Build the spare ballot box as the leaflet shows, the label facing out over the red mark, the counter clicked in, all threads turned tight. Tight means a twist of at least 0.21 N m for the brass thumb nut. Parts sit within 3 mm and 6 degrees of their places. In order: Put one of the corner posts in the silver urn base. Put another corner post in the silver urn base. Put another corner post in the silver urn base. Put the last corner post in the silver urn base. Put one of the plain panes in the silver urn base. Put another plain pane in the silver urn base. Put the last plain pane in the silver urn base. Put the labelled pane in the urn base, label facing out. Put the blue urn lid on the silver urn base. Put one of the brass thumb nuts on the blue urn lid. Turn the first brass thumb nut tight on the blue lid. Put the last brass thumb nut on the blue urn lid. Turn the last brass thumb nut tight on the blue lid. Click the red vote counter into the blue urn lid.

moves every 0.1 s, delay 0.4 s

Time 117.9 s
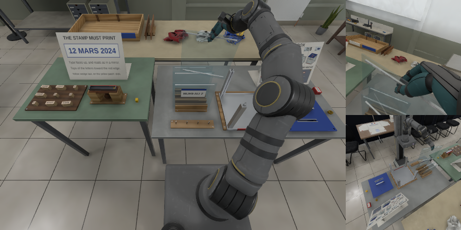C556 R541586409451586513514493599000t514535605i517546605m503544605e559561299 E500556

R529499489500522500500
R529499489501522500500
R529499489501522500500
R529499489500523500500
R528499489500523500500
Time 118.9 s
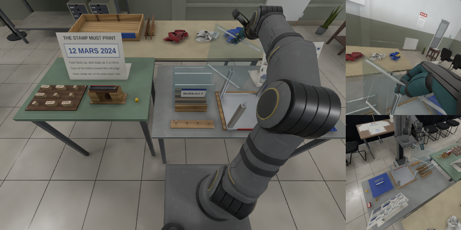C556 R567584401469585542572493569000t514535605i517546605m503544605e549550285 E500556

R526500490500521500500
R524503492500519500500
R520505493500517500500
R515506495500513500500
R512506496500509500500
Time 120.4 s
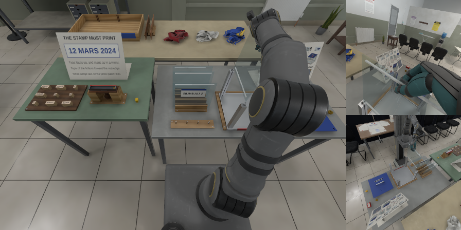C556 R589588393497585553598493516000t514535605i517546605m503544605e546550286 E500556

R500501501
R500502501501500500500
R500505500
R500507500
R500509500
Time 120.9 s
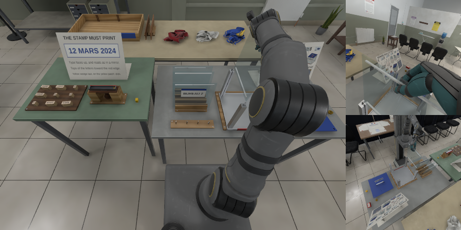C556 R589588393497585553598493516000t514535605i517546605m503544605e546550286 E500556

R500510500
R501508500
R501505500
hold
hold
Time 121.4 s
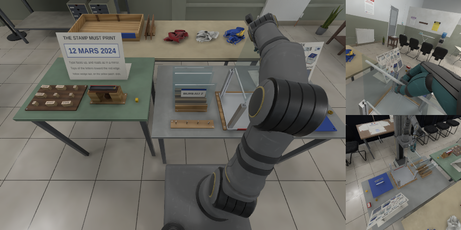C556 R589590394497584554598493516000t514535605i517546605m503544605e546550286 E500556

hold
hold
hold
hold
hold
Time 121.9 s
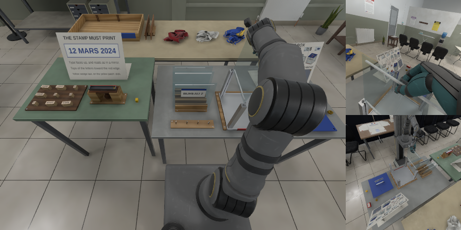C556 R589593394497584554598493516000t514535605i517546605m503544605e546550286 E500556

hold
hold
hold
hold
hold
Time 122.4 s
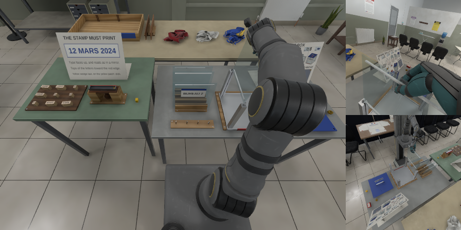C556 R589593394497584554598493516000t514535605i517546605m503544605e546550286 E500556

hold
hold
R500500500
hold
R500501500501500500500
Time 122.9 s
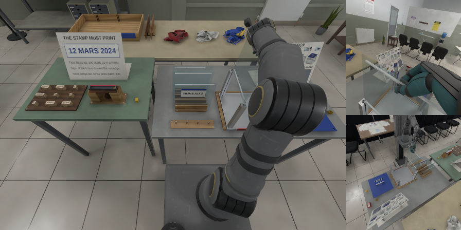C556 R589593394497584554598493516000t514535605i517546605m503544605e546550286 E500556

hold
R500500500
R500500500
R500501500
R501503500
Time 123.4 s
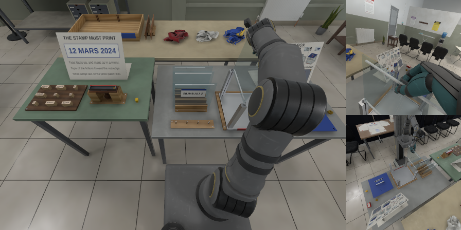C556 R589593394497584554598493516000t514535605i517546605m503544605e546550286 E500556

R501503498
R501502496
R500501496
R500501497
R500503499
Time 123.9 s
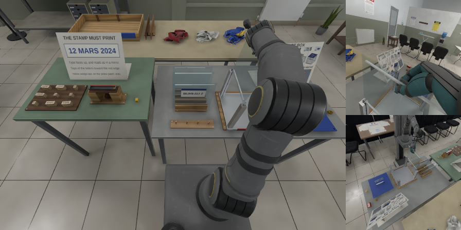C556 R589594394497584555598493516000t514535605i517546605m503544605e546550286 E500556

R500504500
R500504501
R500504502
hold
hold
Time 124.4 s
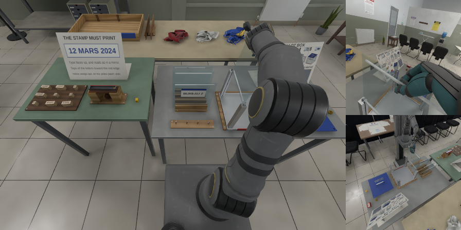C556 R589596393497584555598492516000t514535605i517546605m503544605e546550285 E500556

hold
hold
R499505502499500500500
R498512505498500499500e504504507
R498524506497500499500
R499534504
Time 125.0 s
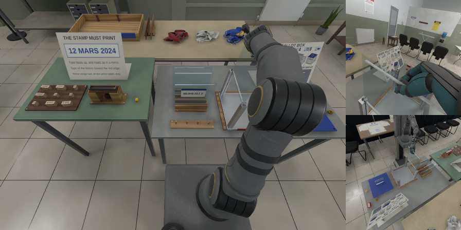C556 R589597393497584555598493516000t514535605i517546605m503544605e546550286 E500556

R499543502
R500549500
R500553500
R500554500
R500554500
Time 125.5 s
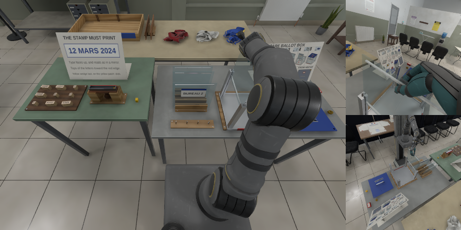C556 R589606395498585552598492516000t514535605i517546605m503544605e547552289 E500556

R500553500
R500551499
R500548499e496517523
R500538499
R501528500
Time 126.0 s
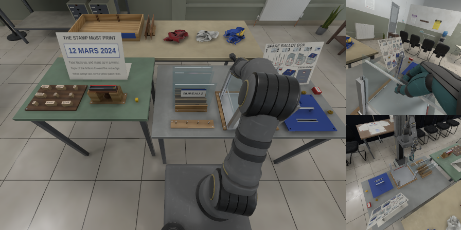C556 R588630395498585552598492516000t514535605i517546605m503544605e546556296 E500556

R501518500
R500513500
R500511499
R500509499
R500506499
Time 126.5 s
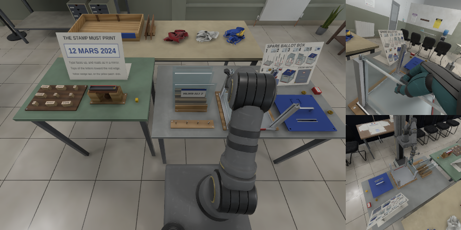C556 R588648395498585552598492516000t514535605i517546605m503544605e544563306 E500556

hold
hold
hold
R501501500t501510497i500494498m500496498
Rt499500500i500499500m500499500
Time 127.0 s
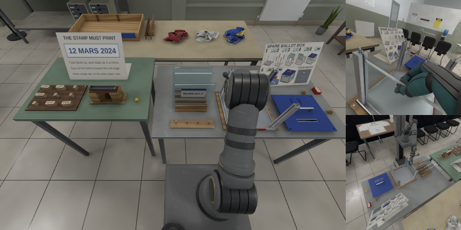C556 R588653395498585552598492516000t514535605i517546605m503544605e543565308 E500556

Rt500499500i500501500m500501500
Rt500499500i500502500m500502500
Rt500499500i500502500m500503500
Rt500498500i500503500m500503500
Rt499491499i500508500m500508500
Rt499490499i500509500m501509500
Ri500506500
Ri501502500
hold
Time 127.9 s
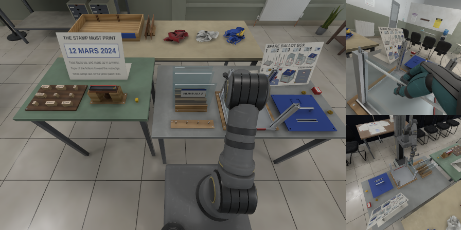C556 R588653395498585552598492516005t514531606i517550606m502548605e543566308 E500556

hold
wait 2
R500488498t500499500i500501500m500501500
R500474496499500499500
R500457492
R499448489499499499500
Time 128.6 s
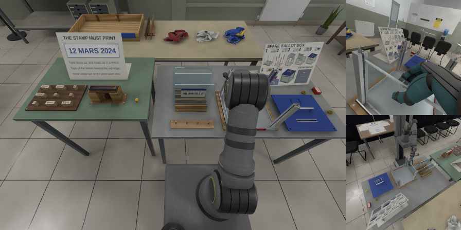C556 R588653395498585552598492516022t513522605i518557606m503556605e543566308 E500556

R495444488498497498500
R489448490496494496500
R481464495493490493500
R474482501491487490500
R469495506490484489500
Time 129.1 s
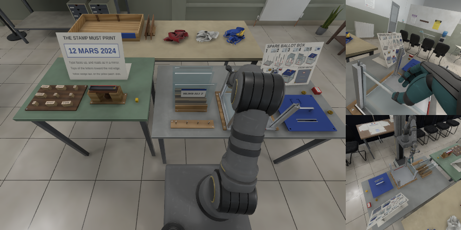C556 R588638392499586552598491517024t513521605i518558606m503557606e544559301 E500556

R467499508490483488500
R467499507490483488500
R468499507490484488500
R468500507489484488500
R468500507489484488500
